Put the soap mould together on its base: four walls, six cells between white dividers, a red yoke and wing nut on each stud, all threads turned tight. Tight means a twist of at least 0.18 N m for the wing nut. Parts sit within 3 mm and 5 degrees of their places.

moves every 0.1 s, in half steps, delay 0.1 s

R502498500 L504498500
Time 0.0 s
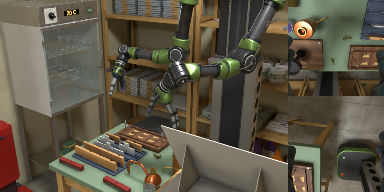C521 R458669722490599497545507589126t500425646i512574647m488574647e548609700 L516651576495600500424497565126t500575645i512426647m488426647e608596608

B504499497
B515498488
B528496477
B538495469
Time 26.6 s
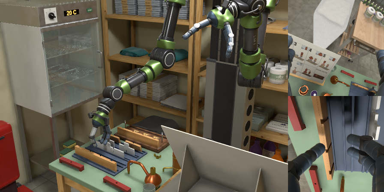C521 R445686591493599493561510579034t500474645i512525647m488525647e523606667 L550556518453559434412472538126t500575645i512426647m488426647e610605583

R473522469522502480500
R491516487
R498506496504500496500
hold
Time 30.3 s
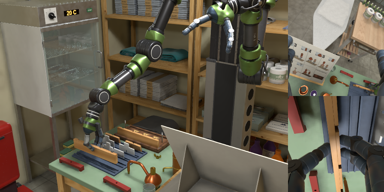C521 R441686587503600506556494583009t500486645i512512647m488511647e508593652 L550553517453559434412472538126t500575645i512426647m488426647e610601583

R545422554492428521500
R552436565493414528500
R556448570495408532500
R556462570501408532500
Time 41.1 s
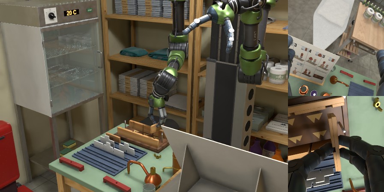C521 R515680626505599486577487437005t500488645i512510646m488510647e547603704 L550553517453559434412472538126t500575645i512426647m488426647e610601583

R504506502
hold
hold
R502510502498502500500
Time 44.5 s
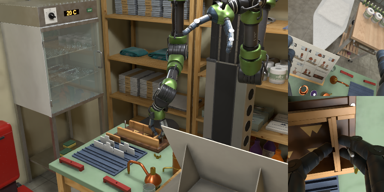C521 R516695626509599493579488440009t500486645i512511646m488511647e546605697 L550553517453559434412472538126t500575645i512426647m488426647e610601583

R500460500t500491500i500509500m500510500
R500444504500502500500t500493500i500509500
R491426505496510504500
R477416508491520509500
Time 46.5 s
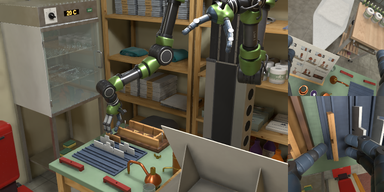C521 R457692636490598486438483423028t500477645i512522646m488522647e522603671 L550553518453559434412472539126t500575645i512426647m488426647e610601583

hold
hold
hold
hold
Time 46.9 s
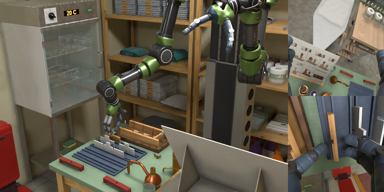C521 R457692635489598486438483423028t500477645i512522646m488522647e521603671 L550553517453559434412472538126t500575645i512426647m488426647e610601583

R502514502t500504500i500496500m500495500
R502528502
R500536502500498502500t500504500i500496500m500495500
R500534500t500504500i500496500m500495500
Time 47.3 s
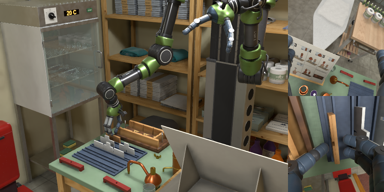C521 R457695636489599486439483423021t500480645i512519646m488518647e521602671 L550553518453559434412472538126t500575645i512426647m488426647e610601583

R500522500t500504500i500496500m500495500
R502510500500500500500t500504500i500496500m500495500
Rt500504500i500496500m500495500
Rt500504500i500496500m500495500
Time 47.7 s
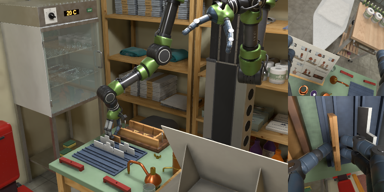C521 R457699635489598486439482423012t500485645i512514646m488513647e519602670 L550553517453559434412472538126t500575645i512426647m488426647e610601583

Rt500504500i500496500m500495500
Rt500499500i500496500m500499499
Ri500496500m500500499
Rt500506498i500497499m500494498
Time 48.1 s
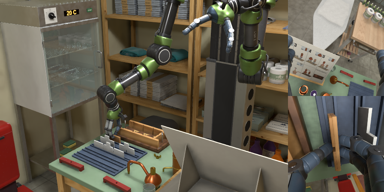C521 R457698635489598486439482423008t500486646i512511647m488511647e519602670 L550553517453559434412472538126t500575645i512426647m488426647e610601583

R502494502t500513495i500495497m500490497
R502486502t500517493i500491496m500487495
R504464502500504500500t500515493i500490495
R506436505498510502500t500514494
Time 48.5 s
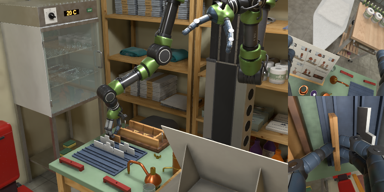C521 R457697635489598486439483423005t500489645i512510646m488510647e519602670 L550553517453559434412472538126t500575645i512426647m488426647e610601583

R515416513493530505500m500487494
R530410527489556513500
R543416536485580515500
R548428543481594512500
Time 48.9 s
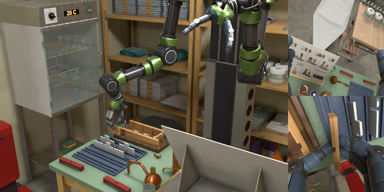C521 R460684638482597486425477438004t500489645i512510646m488510647e528604675 L550553517453559434412472538126t500575645i512426647m488426647e610601583

R550440545481600506500
R550450547482600498500
R548462549485600491500
R546480548489600485500
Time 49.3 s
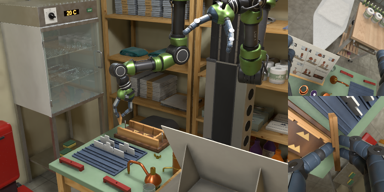C521 R468674646471595490405470492004t500489645i512510646m488510647e544606685 L550553518453559434412472538126t500575645i512426647m488426647e610601583

R542508548494598483500
R536538548498594482500
R528556543500578484500
R517554530501552488500
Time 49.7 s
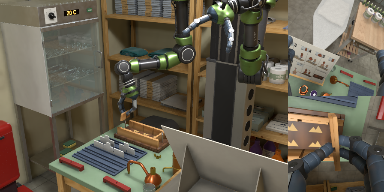C521 R474676654478598502414480546004t500489645i512510646m488510647e553605687 L550553517453559434412472538126t500575645i512426647m488426647e610601583

R510540517501526494500
R503522506
hold
hold
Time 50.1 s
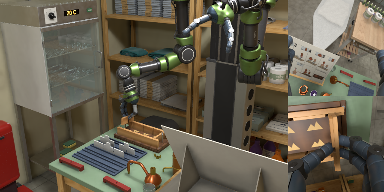C521 R476683657482598505422483560004t500489645i512510646m488510647e553605687 L550553517453559434412472538126t500575645i512426647m488426647e610601583

hold
R502500500501498494500
R500502500499498490500
R500504500499498490500
R500506502
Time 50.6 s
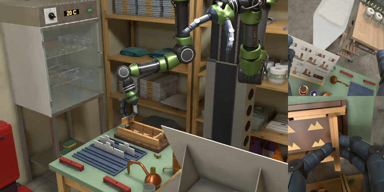C521 R476683657485599505421485560004t500489645i512510646m488510647e552605686 L550553517453559434412472538126t500575645i512426647m488426647e610601583

R500508500t500513494i500491496m500486493
R502512502
R502512502
R504510502
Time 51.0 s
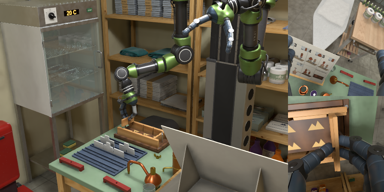C521 R476684657488599505420487559004t500488645i512510646m488509646e550605686 L550553517453559434412472538126t500575645i512426647m488426647e610601583

R504506504
R505504507
R505506507
R504508502
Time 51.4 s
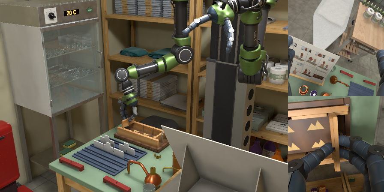C521 R476686657487599505420487559004t500488645i512510646m488509646e550605686 L550553517453559434412472538126t500575645i512426647m488426647e610601583

R500510498507500495500
R495508493511500491500
hold
hold
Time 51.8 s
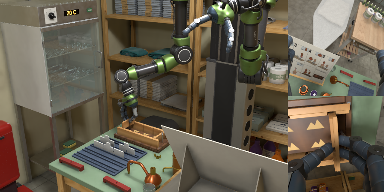C521 R476688657490599508420487559004t500488645i512510646m488509646e548605685 L550553517453559434412472538126t500575645i512426647m488426647e610601583

R500500500502500498500
hold
hold
hold
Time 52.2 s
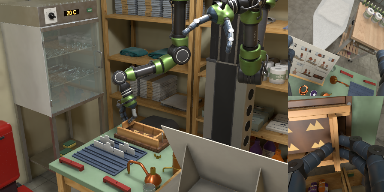C521 R476688656492599510420487558004t500488645i512510646m488509646e546606685 L550553517453559434412472538126t500575645i512426647m488426647e610601583

R502506502
R502516502498500500500
R502524502
R500526502
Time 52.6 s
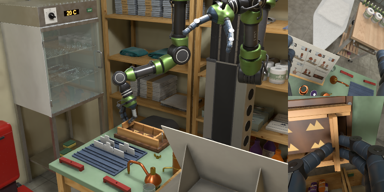C521 R476689657492599510420488558004t500488645i512510646m488509646e545606685 L550553517453559434412472538126t500575645i512426647m488426647e610601583

R500528502
R500528502
R502520502
hold
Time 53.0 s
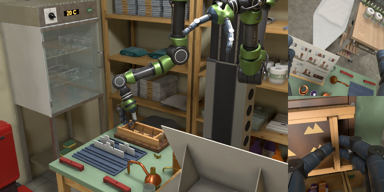C521 R476694657492599509420488558004t500488645i512510646m488509646e544606684 L550553517453559434412472538126t500575645i512426647m488426647e610601583

hold
hold
Rt500506497i500495498m500493497
R500498502t500501500i500499500m500499500
R500496502t500499500i500502500m500501500
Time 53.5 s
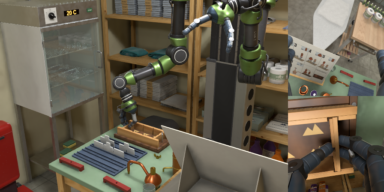C521 R476695657492599509420488558005t500488645i512510646m488509646e543606684 L550553517453559434412472538126t500575645i512426647m488426647e610601583

R502494500t500498500i500503500m500503500
R502486500t500497500i500504500m500504500
R502476500t500492500i500508500m500510500
R502460502
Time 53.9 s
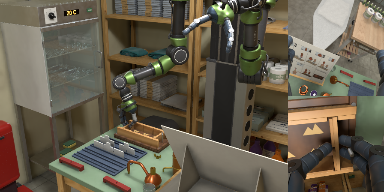C521 R476694657492599509420488558010t500485645i512513646m488512647e544606684 L550553517453559434412472538126t500575645i512426647m488426647e610601583

R502442500i500506500
R497422492498508504500
R490410479491520509500
R480424456472544519500
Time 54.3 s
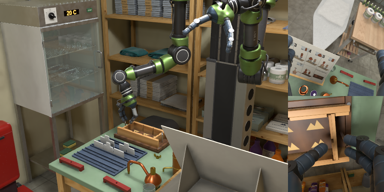C521 R476686656491599509420488559025t500478645i512520646m488521647e547606685 L550553517453559434412472538126t500575645i512426647m488426647e610601583

R472450433453562532500
R464478416437576534500
R458494410431584532500
R453508401434594516500
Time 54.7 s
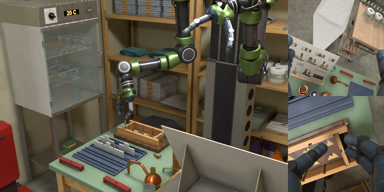C521 R471676645477597492444494583026t500478645i512521646m488521647e556605687 L550553517453559434412472538126t500575645i512426647m488426647e610601583

R447518397444600495500
R447524397463596466500
R447524403481588442500
R452522411495574421500
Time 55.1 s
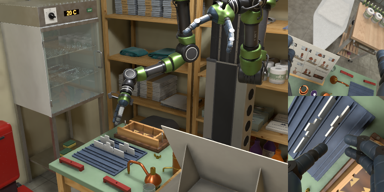C521 R462678628468592478497522597026t500478645i512521646m488521647e555605689 L550553517453559434412472538126t500575645i512426647m488426647e610601583

R455524421502562410500
R460530434505552404500
R465536444505546408500
R475538462503534430500
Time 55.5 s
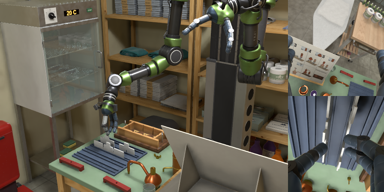C521 R455683614509598483544511589026t500478645i512521646m488521647e531605678 L550553517453559434412472538126t500575645i512426647m488426647e610601583

R486536477500522456500
R497524490500512480500
hold
hold
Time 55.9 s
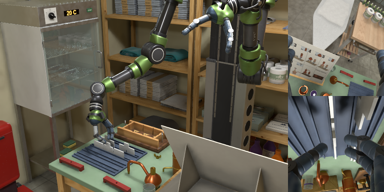C521 R452690608538590480558493581026t500478645i512521646m488521647e511599668 L550553517453559434412473539126t500575645i512426647m488426647e610601583

hold
hold
hold
R500514500t500503501i500498501m500496500
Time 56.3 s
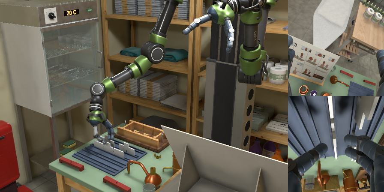C521 R453690608538590480559493580026t500478645i512521646m488521647e511599668 L550553518453559434412472538126t500575645i512426647m488426647e610601583

R500528500t500504501i500496501m500495500
R502536500t500505500m500495500
R500534500t500506500i500494500m500494500
R502522502t500506500i500494500m500494500
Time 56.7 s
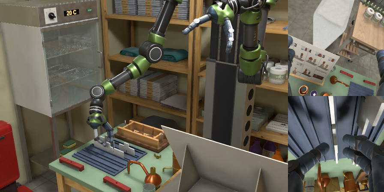C521 R452694608538590480559493580019t500482646i512518647m488517647e508598667 L550553517453559434412472538126t500575645i512426647m488426647e610601583

Rt500506500i500494500m500494500
Rt500506500i500494500m500494500
Rt500506500i500494500m500494500
Rt500506500i500494500m500494500
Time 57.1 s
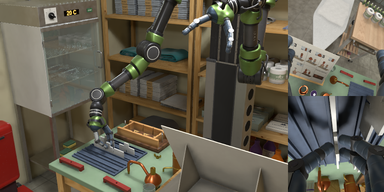C521 R452697608538590480559493580005t500489646i512512647m488510647e506596665 L550553517453559434412472538126t500575645i512426647m488426647e610601583

Rt500502499i500498499m500498499
Rt500507496i500495497m500494497
Rt500513493i500491495m500490495
Rt500516491i500488494m500487494
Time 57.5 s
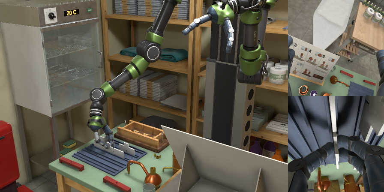C521 R452697608538590480559493580001t500491646i512509647m488509647e506597665 L550553517453559434412472538126t500575645i512426647m488426647e610601583

Rt500515492
R502490500
R502478502t500514493
R506452505500500502500i500489495
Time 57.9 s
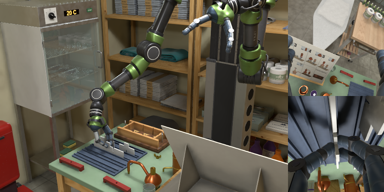C521 R452696608538590480559493580000t500492645i512508646m488508647e506597666 L550553517453559434412472538126t500575645i512426647m488426647e610601583

R513426509497502506500
R530410523497504514500
R549402535494506522500
R570406551493506528500
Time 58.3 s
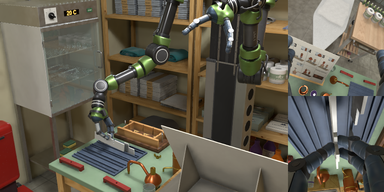C521 R455685610533592479561497579000t500492645i512508646m488508647e517601671 L550553517453559434412472538126t500575645i512426647m488426647e610601583

R587416562495506532500
R599442576498502526500
R605468582500500516500
R606492588502496502500
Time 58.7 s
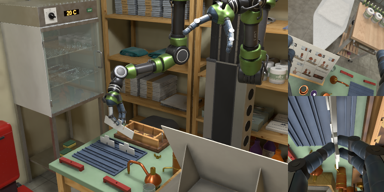C521 R469672621516596476562509578000t500492645i512508646m488508647e544606685 L550553518453559434412472538126t500575645i512426647m488426647e610601583

R606510588505494488500
R600528586506494474500
R593540579509492465500
R571544561507494469500
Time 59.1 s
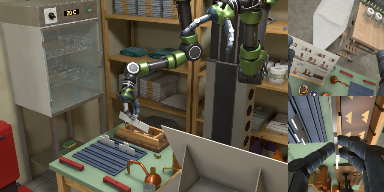C521 R486674636524595479560503580000t500492645i512508646m488508647e562603691 L550553517453559434412472538126t500575645i512426647m488426647e610601583

R546542541506494478500
R524530520
hold
hold
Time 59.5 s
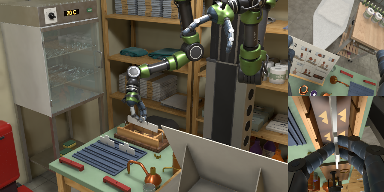C521 R494680642536592482558493581000t500492645i512508646m488508647e564603690 L550553517453559434412472538126t500575645i512426647m488426647e610601583

R502500502
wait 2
R500510500502498496500
R500518500503498494500
R500518500503498494500
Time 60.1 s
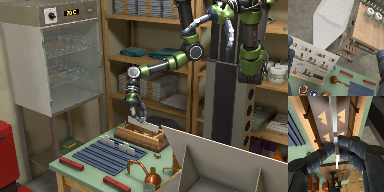C521 R495681642536592483557492581000t500492645i512508646m488508647e563603690 L550553517453559434412472538126t500575645i512426647m488426647e610601583

R500514502
R504508500t500514494m500487494
R506504499
R506506499
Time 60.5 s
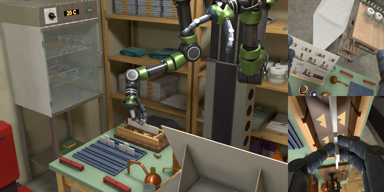C521 R494684642539591485556490582000t500492645i512508646m488508647e561604689 L550553517453559434412472538126t500575645i512426647m488426647e610601583

R504508500
R500514502496500498500
R496520504494500495500
R496528504
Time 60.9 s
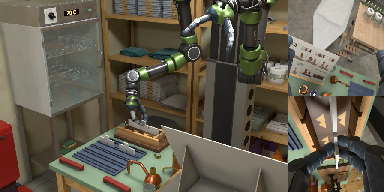C521 R495685642539591484556490582000t500492645i512508646m488508647e561604689 L550553517453559434412472538126t500575645i512426647m488426647e610601583

R498536504
R500536502
R502532502500500500500
R502520502
